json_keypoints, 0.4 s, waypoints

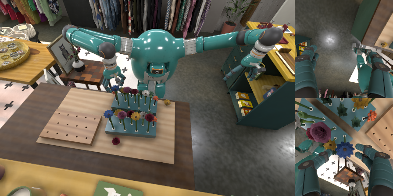R 387 -286 240, -1 1 -100, 48 -88 -1, 57, tips 0 -38 145, 12 37 146, -12 36 146. L 426 395 324, 0 0 -100, 0 -100 0, 126, tips 0 75 145, 12 -74 147, -12 -74 147. Base. Camera 924 -177 823, -61 9 -79, 9 100 5
{"right": {"points": [387.6, -287.3, 360.3, 368.3, -252.4, 240.8, 405.4, -319.7, 239.8], "thumb": [0.0, -37.7, 145.2], "index": [11.5, 36.6, 146.2], "middle": [-11.5, 35.9, 146.5]}, "left": {"points": [425.8, 394.7, 443.7, 425.9, 322.0, 323.5, 425.6, 468.1, 323.9], "thumb": [0.0, 75.1, 145.4], "index": [11.5, -74.1, 146.5], "middle": [-11.5, -74.1, 146.5]}, "base": [0.0, 0.0, 0.000]}

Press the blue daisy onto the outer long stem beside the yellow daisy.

{"right": {"points": [372.4, -260.5, 376.9, 353.0, -226.1, 257.0, 391.0, -294.3, 256.8], "thumb": [0.0, -38.5, 145.2], "index": [11.5, 37.3, 146.3], "middle": [-11.5, 36.7, 146.5]}, "left": {"points": [425.8, 395.0, 443.8, 425.8, 321.8, 323.8, 425.7, 467.9, 323.7]}, "base": [0.0, -0.4, 0.000]}
